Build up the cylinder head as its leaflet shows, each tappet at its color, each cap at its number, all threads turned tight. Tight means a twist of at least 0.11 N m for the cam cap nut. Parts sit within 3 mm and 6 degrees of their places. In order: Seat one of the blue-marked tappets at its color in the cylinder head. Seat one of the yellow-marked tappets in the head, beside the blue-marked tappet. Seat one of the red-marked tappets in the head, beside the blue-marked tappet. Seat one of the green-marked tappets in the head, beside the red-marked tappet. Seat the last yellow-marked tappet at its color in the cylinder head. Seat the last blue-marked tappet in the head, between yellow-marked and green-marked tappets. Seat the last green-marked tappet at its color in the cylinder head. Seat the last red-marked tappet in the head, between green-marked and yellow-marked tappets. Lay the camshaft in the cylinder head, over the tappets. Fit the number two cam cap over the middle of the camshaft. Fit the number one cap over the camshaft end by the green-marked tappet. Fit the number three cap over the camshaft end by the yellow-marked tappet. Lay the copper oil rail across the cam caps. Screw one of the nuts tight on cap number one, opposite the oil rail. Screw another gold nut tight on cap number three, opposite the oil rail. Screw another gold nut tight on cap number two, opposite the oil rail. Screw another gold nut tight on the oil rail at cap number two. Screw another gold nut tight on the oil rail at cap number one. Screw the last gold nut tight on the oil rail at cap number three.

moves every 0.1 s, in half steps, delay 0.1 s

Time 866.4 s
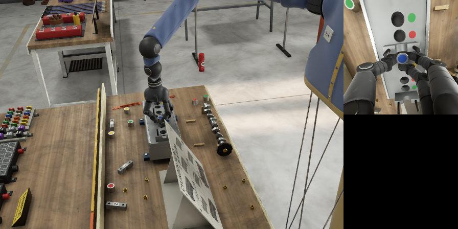C532 R470733624504600503600496496011t500481676i515524678m485504677e527596695

Rt500505498i500491497m500501500
R502494499t500501500i500500501m500501500
R503492498t500498500i500501500m500502500
R503492498t500497500i500502500m500503501
Rt500496500i500503499m500505500
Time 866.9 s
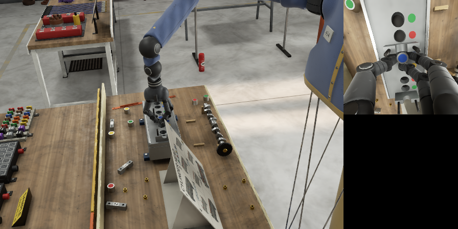C532 R470732624504600503600496496013t500480676i515527679m485504677e527595695

R502494499t500492500i500507499m500513500
Rt500492501i500507500m500522501
Ri500503500
Ri500498500m500512501
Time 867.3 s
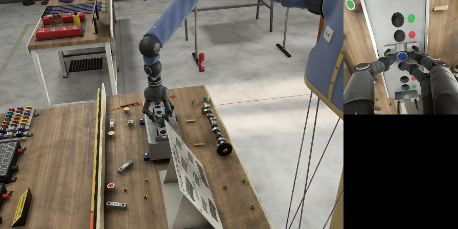C532 R470732624504600503600496496030t500472676i515532678m485517677e527595695

R503484498t500493500i500503500m500511500
R503462498498500501500t500490500i500506500m500511500
R496434501498506504500e515470519
R482414505496516505500e515462516
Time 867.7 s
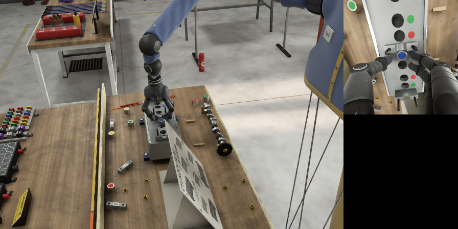C532 R470728624504600503600496496047t500464677i515535678m485534678e528594697

R456416510498524504500
R427436517498532504500
R405456519498540504500
R397476522500546500500
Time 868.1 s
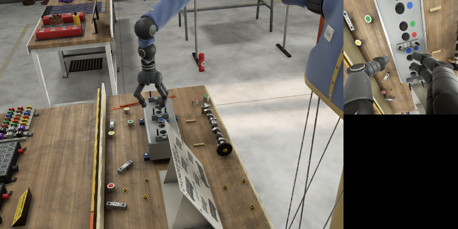C532 R460712627500600500598500479056t500460677i515538678m485538678e530587698

R395488523500548500500e460508450
R395494523501550502500e457510442
R395502523502552503500
R402518521502552503500
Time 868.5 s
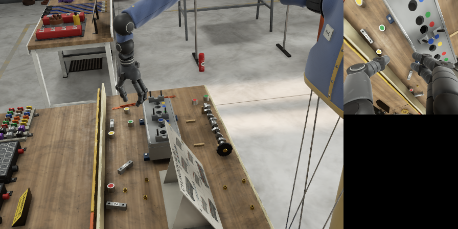C532 R436709632501600499584499446056t500460677i515538678m485538678e522587689

R406536521502552503500
R419560519501550502500
R435582514501548502500
R455594508502544503500
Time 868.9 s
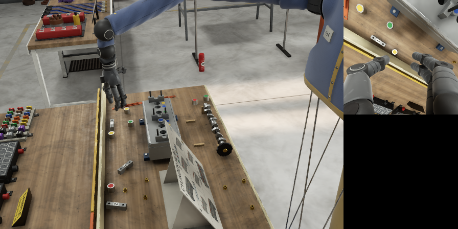C532 R416718637501600499557498418056t500460677i515538678m485538678e513596673

R473598506503538505500
R488590503502530503500
R496574501502522503500
R502556499502512503500
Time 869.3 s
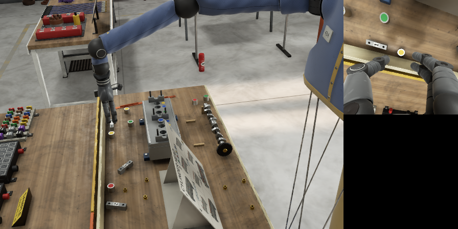C532 R408738639501600499531499405056t500460677i515538678m485538678e508612660

R503534498501506502500
R504514499
hold
hold
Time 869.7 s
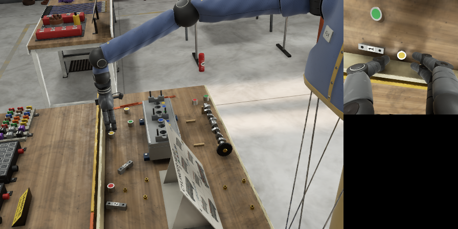C532 R407747639501600500525500403056t500460677i515538678m485538678e508618656

hold
hold
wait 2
R506494498
Re497504485
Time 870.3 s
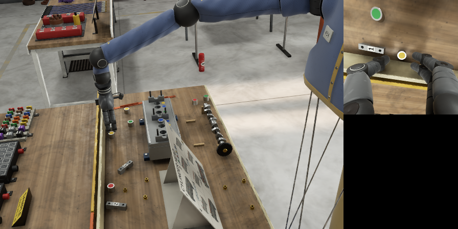C532 R407747639500600500525500403056t500460677i515538678m485538678e508618657

hold
hold
hold
R502516496t500505500i500496500m500496500
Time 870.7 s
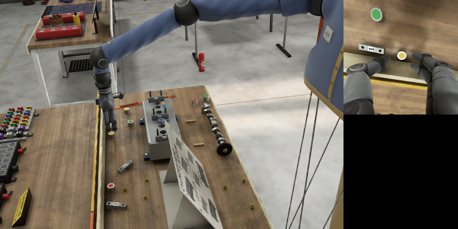C532 R408747639500600500525500403056t500460677i515538678m485538678e508617657

R502532496i500495500m500495500
R504538495t500505500i500495500m500495500
R502532496t500506500i500495500m500495500
R503526498t500506500i500495500m500495500
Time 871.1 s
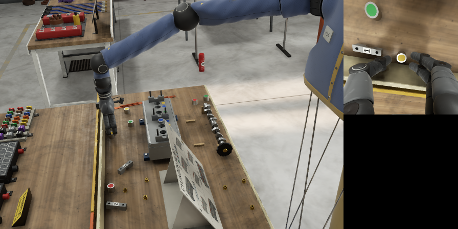C532 R407754638501600500525500403046t500465677i515534678m485533678e507622653

R503514498t500506500i500495500m500495500
R505506497t500506500i500495500m500495500
R506504498t500506500i500495500m500495500
Rt500506500i500495500m500495500
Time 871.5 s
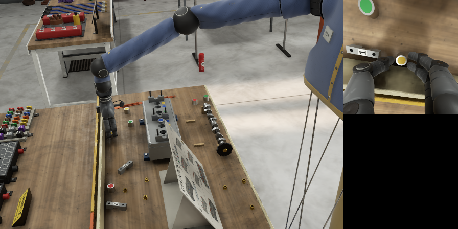C532 R407758638500600500525500403032t500473677i515528678m485527678e507625651

Rt500506500i500495500m500495500
Rt500506500i500495500m500495500
Rt500506500i500495500m500495500
Rt500504498i500498499m500498499
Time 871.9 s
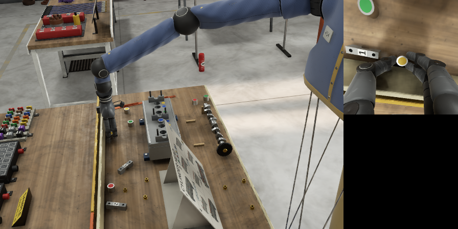C532 R407758638500600500525500403021t500479677i515523678m485523678e507625651

Rt500510496i500493497m500493497
Rt500516493i500488495m500488495
Rt500517493i500486495m500486495
Rt500517493
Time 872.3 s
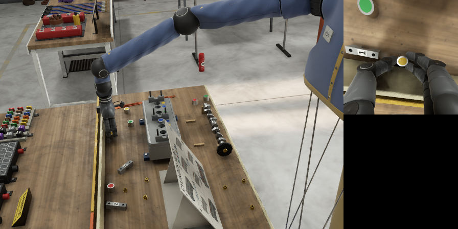C532 R407758638500600500525500403019t500480676i515522678m485522678e507625651

hold
hold
R505472497500498500500
R506446498500494500500
R509416499500486500500
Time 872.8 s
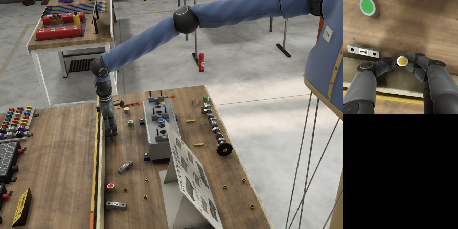C532 R407755638500600500526500404018t500481676i515522678m485522678e507624652

R517400496500478500500e504432536
R525392491500470500500
R537394488500464500500
R553404482499460498500
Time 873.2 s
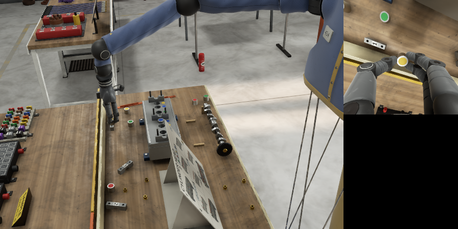C532 R411734637499600500544501410018t500481676i515522678m485522678e509608664

R567414478501458497500
R584434471501456497500
R596456468501454497500
R605476467499454498500
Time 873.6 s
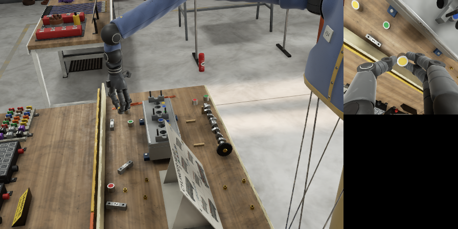C532 R426718632499600500570501428018t500481676i515522678m485522678e516595679

R607488466498454497500
R607496463499456496500e525486534
R607502463501460497500e524486532
R606506462499464498500
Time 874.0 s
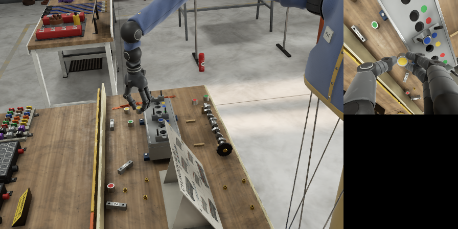C532 R449717625499600500589501455018t500481676i515522678m485522678e524590691

R604512465499466498500
R587530472501474497500
R564540477501482497500
R535544487499490498500
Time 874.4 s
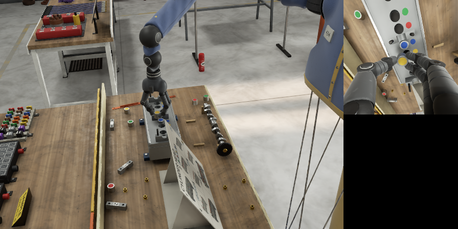C532 R468721619499600500597501476018t500481676i515522678m485522678e529591697

R513538494
R503522498499500498500
hold
hold
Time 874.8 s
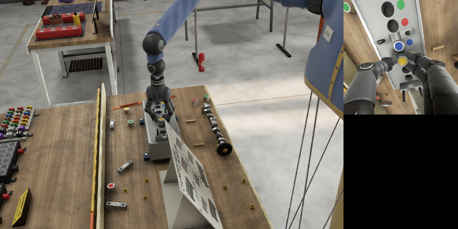C532 R471728618500600500598500479018t500481676i515522678m485522678e528595697

hold
hold
hold
hold
hold
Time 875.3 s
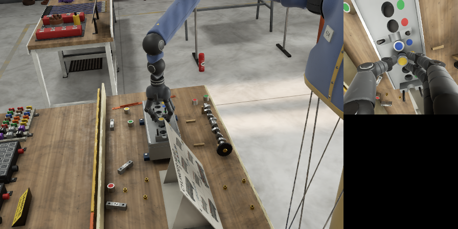C532 R471728618500600500598500479018t500481676i515522678m485522678e529595697

hold
R502498499
Re496496498
hold
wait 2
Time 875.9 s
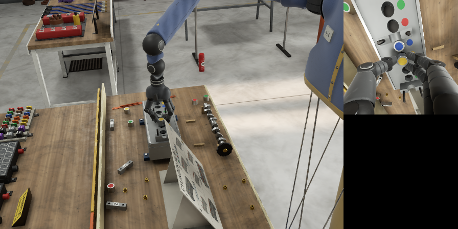C532 R471729618500600500598500479018t500481676i515522678m485522678e528594696

R503498498
R502504496501500497500
R502506496
R502506499
R503506501
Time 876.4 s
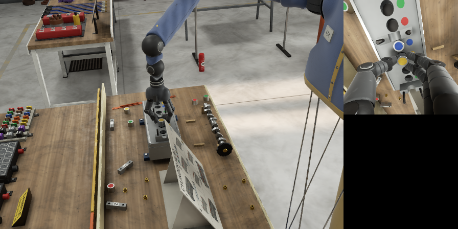C532 R471730618501600500598499479018t500481676i515522678m485522678e527595695

R504506499
R503506498
R503506498
R502504499
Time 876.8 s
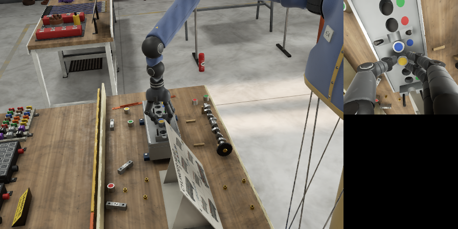C532 R471732618501600500598499479018t500481676i515522678m485522678e527596695

R502502499
hold
hold
Rt500512495i500490497m500489497
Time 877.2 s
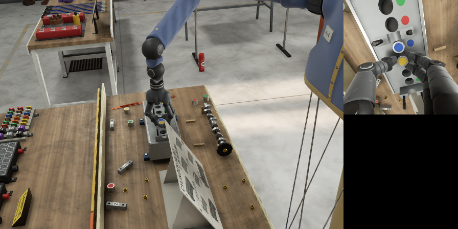C532 R471733618501600500598499479018t500481676i515522678m485522678e527597695

R502494499t500504499i500496499m500496499
R502492499t500499500i500501500m500501500
R503490498t500498500i500502500m500502500
Rt500497500i500503500m500503500
Rt500496500i500504500m500504500
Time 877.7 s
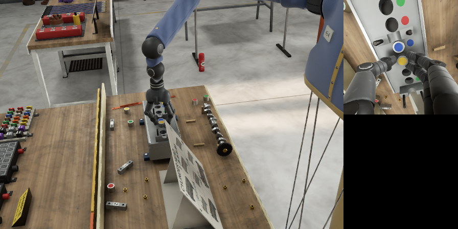C532 R471732618501600500598499479023t500478677i515524678m485524678e527596695

Rt500491500i500507500m500507500
Ri500504500m500504500
Rt500495500
R502494499t500496500i500502500m500503500
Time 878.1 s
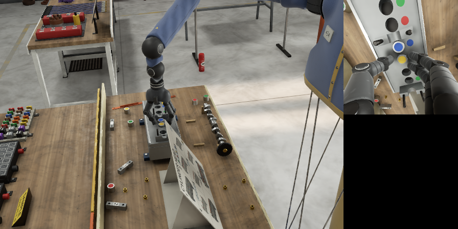C532 R471732618501600500598499479037t500470677i515529678m485529678e527596695

R502474499t500491500i500509500m500509500
R504448502m500509500
R513426516t500494500
R523418535501502502500e537464543
